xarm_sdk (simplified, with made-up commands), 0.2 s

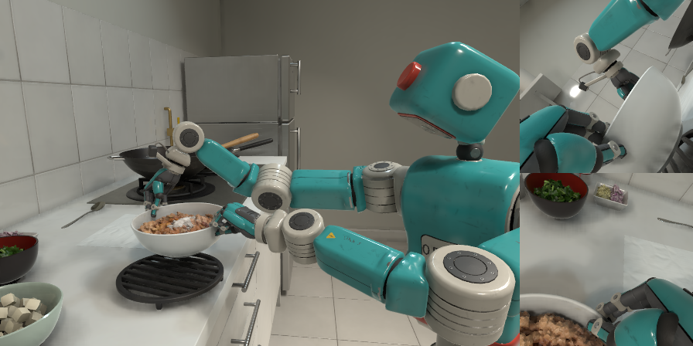R 421 -405 96, 31 45 -84, 33 -88 -35, 0, tips 11 29 81, 14 35 83, 4 36 82, -8 33 80, -18 31 71. L 369 -251 92, 37 -71 -60, -15 59 -79, 0, tips 12 -31 82, 15 -42 82, 5 -36 85, -6 -29 37, -15 -27 34. Camera 655 258 307, -58 -79 -20, -80 60 -2
right.set_servo_cartesian([421.1, -405.1, 95.9, -157.4, -25.1, 10.6])
right.set_gripper_position(0)
right.move_thumb(11.1, 28.8, 81.1)
right.move_index(14.3, 35.4, 83.4)
right.move_middle(3.7, 35.8, 82.4)
right.move_ring(-8.2, 33.1, 80.1)
right.move_little(-17.9, 30.6, 71.4)
left.set_servo_cartesian([369.0, -251.1, 92.4, -127.0, 6.8, -157.3])
left.set_gripper_position(0)
left.move_thumb(12.0, -30.7, 82.2)
left.move_index(14.6, -41.6, 82.1)
left.move_middle(5.3, -35.8, 85.4)
left.move_ring(-6.5, -28.6, 37.2)
left.move_little(-14.5, -27.2, 33.9)

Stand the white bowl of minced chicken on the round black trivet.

right.set_servo_cartesian([449.2, -384.9, 88.5, -156.9, -25.6, 13.4])
right.move_thumb(16.1, 60.5, 55.3)
right.move_index(11.4, 10.1, 67.1)
right.move_middle(3.1, 23.4, 75.3)
right.move_ring(-6.6, 25.9, 77.3)
right.move_little(-17.2, 30.0, 71.1)
left.set_servo_cartesian([389.4, -237.8, 84.6, -126.8, 7.2, -154.2])
left.move_thumb(15.0, -64.0, 57.1)
left.move_index(14.3, -39.3, 81.5)
left.move_middle(-3.6, -4.0, 54.5)
left.move_ring(-6.5, -28.7, 37.1)
left.move_little(-14.3, -27.2, 33.9)
